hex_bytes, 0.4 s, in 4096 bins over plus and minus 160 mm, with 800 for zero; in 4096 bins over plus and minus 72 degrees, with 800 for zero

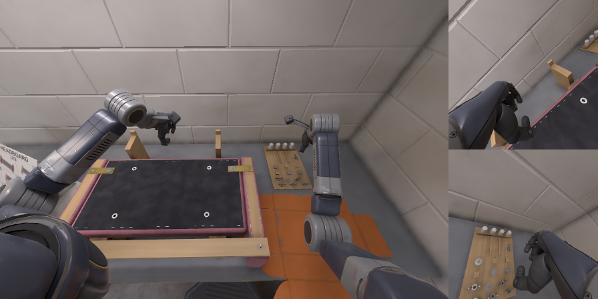R 338 528 491, 0 100 0, 49 0 87, 18, tips 17 24 106, 17 70 108, 6 44 74, -10 40 66, -22 39 60. L -199 437 448, 0 100 0, -16 0 -99, 18, tips 17 -24 106, 17 -70 108, 6 -44 74, -10 -40 66, -21 -40 59. Base. Camera 739, 0 75 67, 100 0 0

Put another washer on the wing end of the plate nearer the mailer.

80A7DAC5D800800800CED800800800800800800800800800800800800800800800800800800800800800CFB800800800800800800800800800800800800800800800800800800
